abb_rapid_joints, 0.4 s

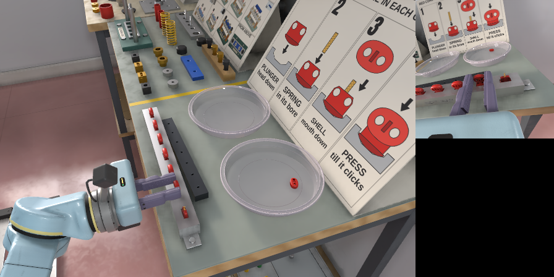R joints 63 104 63 139 -2 -97 126, 542 -21 42, 100 0 1, 0 -100 -1, 21. Torso joints 497. Base. Camera 499 -358 445, 22 72 -66, 95 -31 -2
MoveAbsJ [63.3,104.2,63.0,139.1,-2.0,-96.7,125.8], vmax, fine, tool0;
g_MoveTo 20.8;
Set_torso [496.9];
Set_base [0.0,0.0,0.0];

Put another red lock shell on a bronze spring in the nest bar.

g_MoveTo 30.9;
Set_base [0.0,-0.2,0.0];
